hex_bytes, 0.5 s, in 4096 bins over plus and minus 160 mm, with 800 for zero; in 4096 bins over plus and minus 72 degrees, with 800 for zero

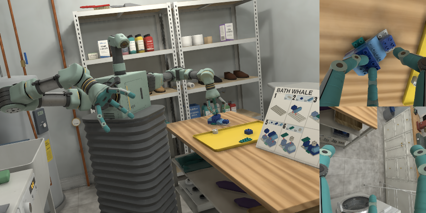R -156 195 964, 69 62 -37, -19 -34 -92, 142, tips 0 -82 147, 71 41 147, -71 41 147. L 310 422 1747, 14 98 -11, 76 -18 -63, 41, tips 0 50 147, 15 -9 147, -15 -9 147. Base. Camera 501, -3 19 98, 99 13 0

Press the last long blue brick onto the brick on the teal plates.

8008008008008008000008008008008008008008008008007F37C692C8037FC80DB67800800800800800800800800800800800800
